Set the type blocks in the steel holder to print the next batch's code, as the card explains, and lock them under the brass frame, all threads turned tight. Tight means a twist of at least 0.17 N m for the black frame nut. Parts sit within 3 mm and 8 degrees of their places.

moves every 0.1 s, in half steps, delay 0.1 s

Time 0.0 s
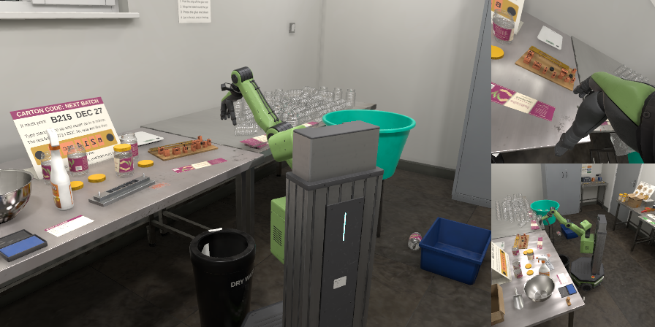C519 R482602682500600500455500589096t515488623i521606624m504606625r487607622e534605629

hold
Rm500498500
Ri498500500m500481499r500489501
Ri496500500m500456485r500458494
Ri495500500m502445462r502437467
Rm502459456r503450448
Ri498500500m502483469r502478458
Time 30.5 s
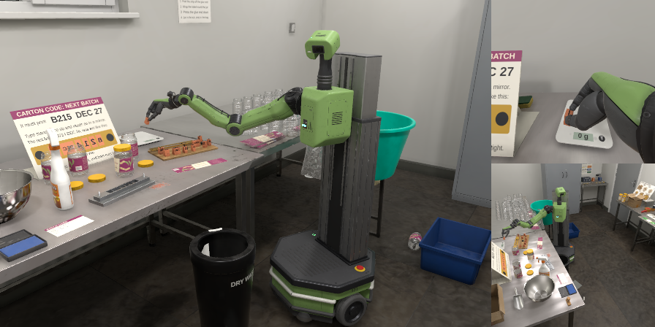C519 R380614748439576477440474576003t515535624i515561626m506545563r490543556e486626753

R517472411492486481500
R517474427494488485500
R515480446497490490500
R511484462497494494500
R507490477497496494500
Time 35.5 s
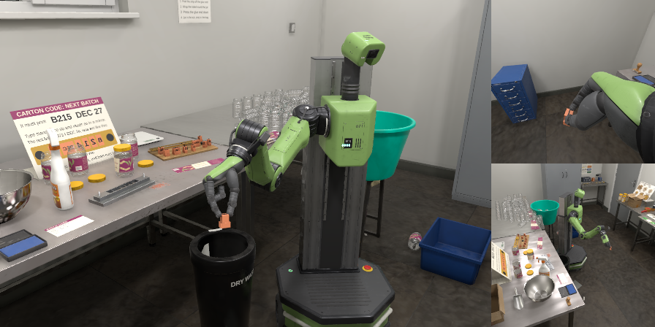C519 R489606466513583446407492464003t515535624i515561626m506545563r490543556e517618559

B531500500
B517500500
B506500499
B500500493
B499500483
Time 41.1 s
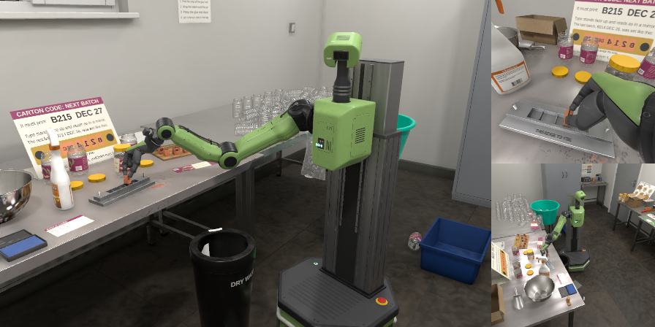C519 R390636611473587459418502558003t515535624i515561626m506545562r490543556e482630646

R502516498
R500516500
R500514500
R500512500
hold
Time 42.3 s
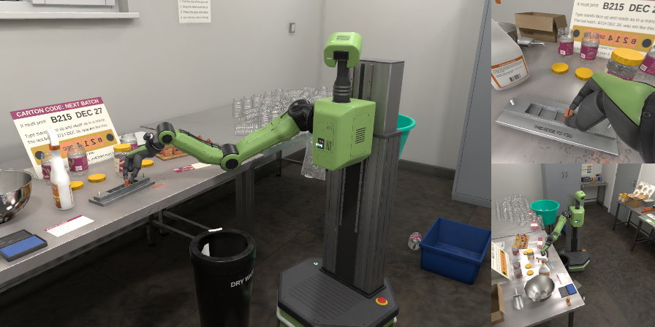C519 R390641611473587459418502558006t515532625i515562626m506545562r490543556e483633646

Rt500497500i499504500
Ri499502500m500500502r500499502
Rm500499505r500499505
Ri500499499m500497506r500499505
Rm500500505r500499506
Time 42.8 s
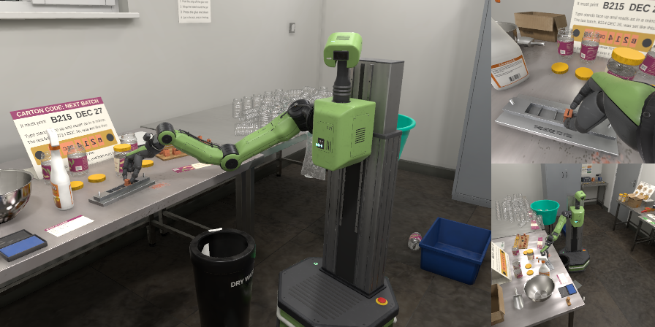C519 R390641611473587459418502558011t514529625i515566626m507544566r490542559e483633646

Rm500500503r500499505
Rm500500502r500499504
R500492500m500500502
R500476500m500500502
R503464510504498499500m500500502
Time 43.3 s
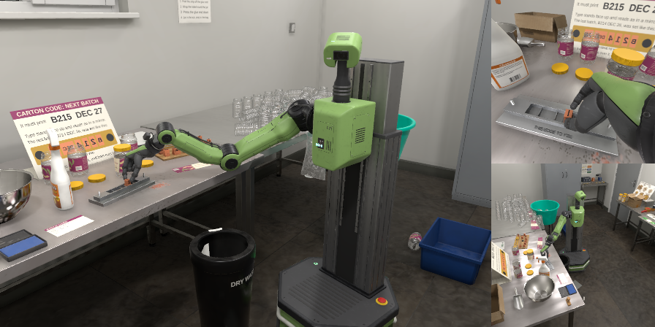C519 R390640611473587459418502558010t514529625i515565625m507543570r490540566e483632646

R506460530512498497500m500500502
R510466549517498492500m500500502
R512474563521500487500m499500502
R514484561519500488500
R513490553517498490500m500501501
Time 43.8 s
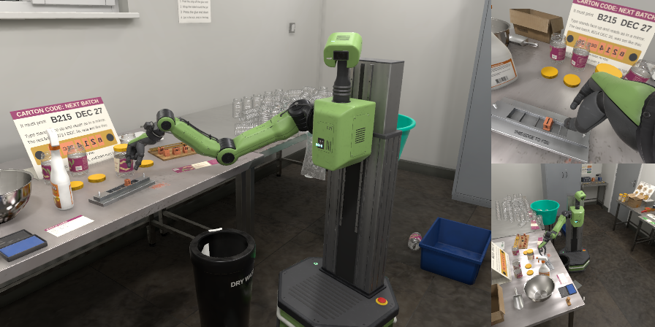C519 R392631623479593470418500557010t514529625i515565625m506543573r490540566e480627649

R511492539513498492500
R508494529509500493500
R505496520505500495500
hold
hold
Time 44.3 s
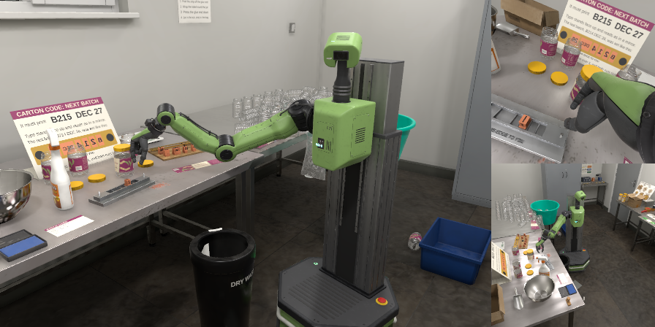C519 R395630631485597479417500556010t514529625i515565625m507544574r490540566e479625653

hold
R502500498 B498500496
B494500486
B487500472
R501498506 B480501458
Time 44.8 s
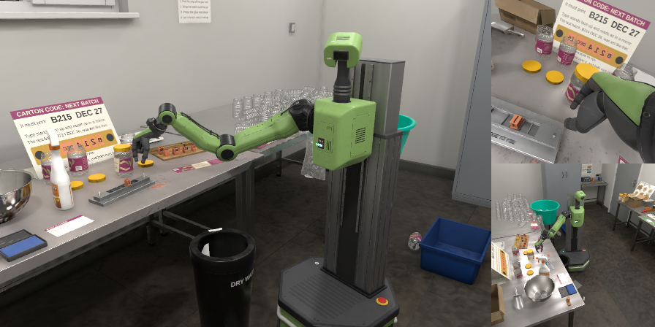C519 R396630637485597479418500558010t514529625i515565625m507544574r490540566e480625656

B474501445
B470502436
R502498500 B467502431
B465502428
R502498500500500500500 B465502427
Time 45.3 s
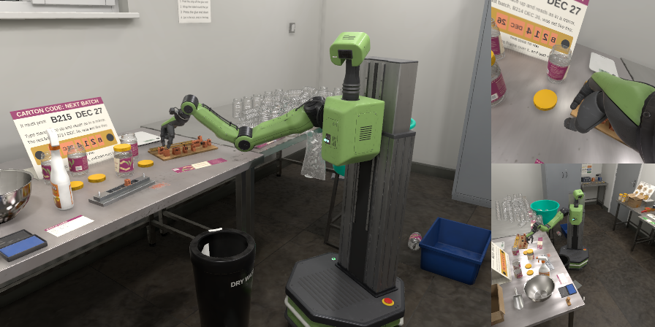C519 R415630691481597483434500575010t514529625i515565625m507544574r490540566e499625688

B466502429
B469502435
B473502444
B479501455
R498500498 B485501470
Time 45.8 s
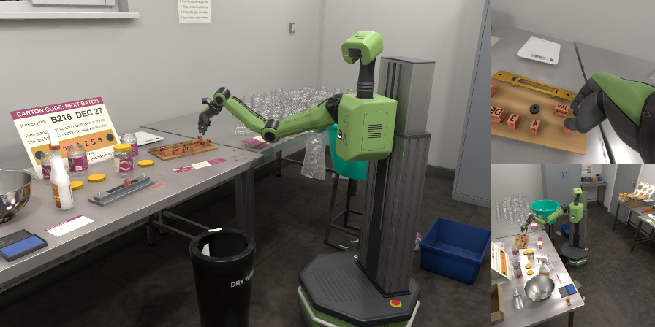C519 R448630742477597488454500589010t514529625i515565625m507544574r490540566e530625720

R498502496 B492501484
R497502494
R498502496
hold
R502500502500500500500
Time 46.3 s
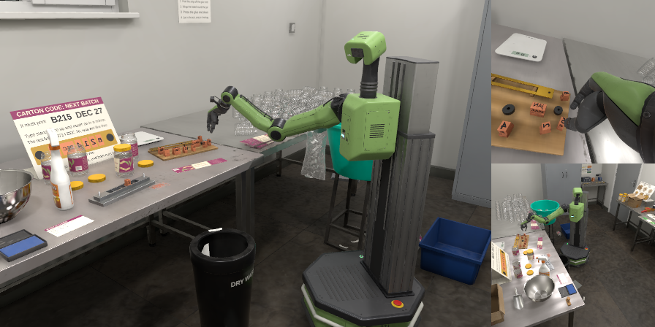C519 R455630749477597489457500590010t514529625i515565625m507544574r490540566e539625726

hold
hold
hold
R494518497t500497500i500502500
R489534495500498498500
R491540495i500502500
